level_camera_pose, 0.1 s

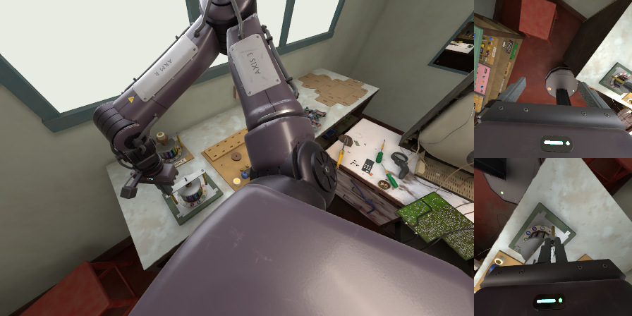R -234 479 256, 0 100 0, -100 1 9, 8. L -473 277 -41, 0 100 0, 45 0 89, 110. Base. Head -63 50. Camera 612, 0 77 64, 100 0 0
R441620314500600500400501509008 L382569240500600500545500589110 B500500500 E500500

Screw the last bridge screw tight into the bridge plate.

R441620314500600499418501557000
